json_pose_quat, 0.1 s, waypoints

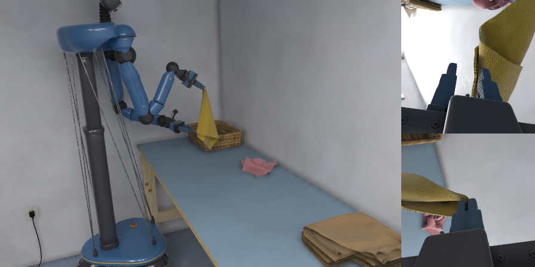R 523 -229 466, 81 -1 -58, 58 -1 81, 3. L 439 -186 200, 50 -85 -15, 86 50 0, 33. Base. Camera -343 -2194 788, 38 88 -28, 91 -41 -5
{"right": {"position": [0.523, -0.229, 0.466], "rotation": [0.326, 0.634, 0.624, 0.321], "gripper": 0.003}, "left": {"position": [0.439, -0.186, 0.200], "rotation": [0.565, 0.378, 0.657, -0.325], "gripper": 0.033}, "base": [0.000, 0.000, 0.000]}

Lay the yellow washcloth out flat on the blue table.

{"right": {"position": [0.523, -0.228, 0.466], "rotation": [0.327, 0.635, 0.621, 0.323], "gripper": 0.000}, "left": {"position": [0.440, -0.205, 0.204], "rotation": [0.564, 0.382, 0.656, -0.325], "gripper": 0.025}}
